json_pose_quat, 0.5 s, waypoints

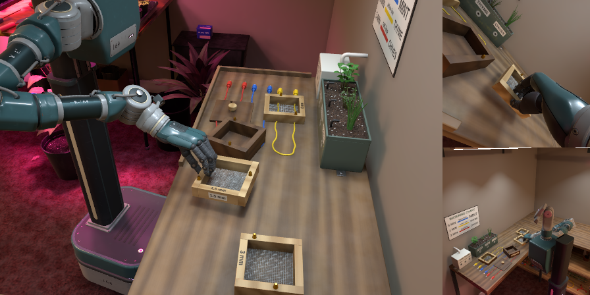R 457 -233 60, 36 -14 -92, 92 22 32, 10, tips 16 43 124, 22 69 128, 3 67 127, -12 73 122, -27 75 110. Base. Camera 765 -878 668, -29 74 -60, 93 37 0
{"arm": {"position": [0.457, -0.233, 0.060], "rotation": [0.186, 0.621, 0.759, 0.059], "gripper": 0.010, "thumb": [0.016, 0.043, 0.124], "index": [0.022, 0.069, 0.128], "middle": [0.003, 0.067, 0.127], "ring": [-0.012, 0.073, 0.122], "little": [-0.027, 0.075, 0.110]}, "base": [0.000, 0.000, 0.000]}

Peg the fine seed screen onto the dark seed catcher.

{"arm": {"position": [0.460, -0.174, 0.108], "rotation": [0.194, 0.742, 0.642, 0.024], "gripper": 0.000, "thumb": [0.017, 0.066, 0.114], "index": [0.021, 0.058, 0.126], "middle": [0.004, 0.054, 0.122]}}
